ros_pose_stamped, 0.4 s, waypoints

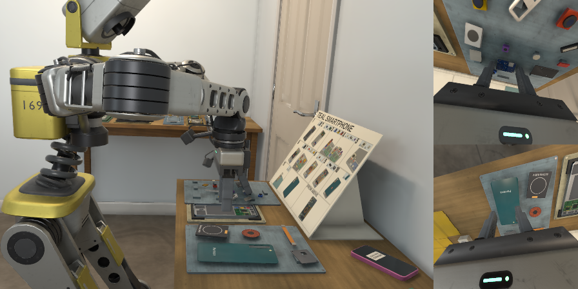R 374 -217 127, 0 0 -100, -6 100 0, 40. L 475 189 19, 44 -1 -90, -6 100 -4, 46. Base. Camera 308 -992 423, 5 97 -22, 100 -4 5
right_pose: {position: {x: 0.3738, y: -0.2168, z: 0.1272}, orientation: {x: -0.031, y: 1.000, z: -0.001, w: 0.000}}
right_gripper: {position: 0.0396}
left_pose: {position: {x: 0.4749, y: 0.1893, z: 0.0194}, orientation: {x: -0.035, y: 0.974, z: -0.014, w: 0.226}}
left_gripper: {position: 0.0465}
base: {forward: 0.0000, left: 0.0000, turn_left: 0.000}

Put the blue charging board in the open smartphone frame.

right_pose: {position: {x: 0.3737, y: -0.2170, z: 0.1270}, orientation: {x: -0.031, y: 1.000, z: -0.001, w: 0.000}}
left_pose: {position: {x: 0.4759, y: 0.1891, z: 0.0174}, orientation: {x: -0.035, y: 0.974, z: -0.014, w: 0.225}}
